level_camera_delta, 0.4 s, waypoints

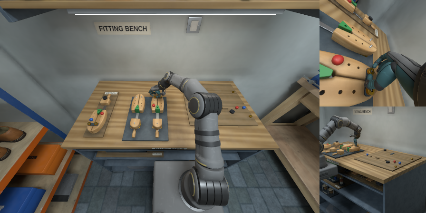R -35 563 575, 0 100 0, -88 0 47, 12, tips 13 22 90, 15 57 91, 5 37 59. Base. Head 0 49. Camera 622, 0 76 65, 100 0 0

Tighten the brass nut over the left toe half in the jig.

R499500500500500500492t501505500i500495500m500500502 B500500500
